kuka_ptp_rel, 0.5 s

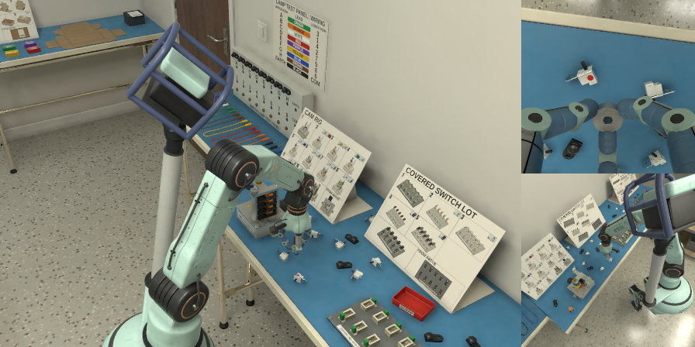R joints -41 13 112 -9 48 -45, 312 281 113, 0 0 -100, -2 100 0, 22, tips 0 -19 146, 16 9 146, -17 9 146. Torso joints 189. Base. Camera 88 -1042 1284, 7 83 -55, 100 -9 -1

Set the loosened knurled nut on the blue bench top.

PTP_REL {A1 12.80, A2 0.01, A3 10.77, A4 1.22, A5 -12.17, A6 35.00}
GRIP(6.3)
SET_index({index_x 1.0, index_y 1.0, index_z 0.0})
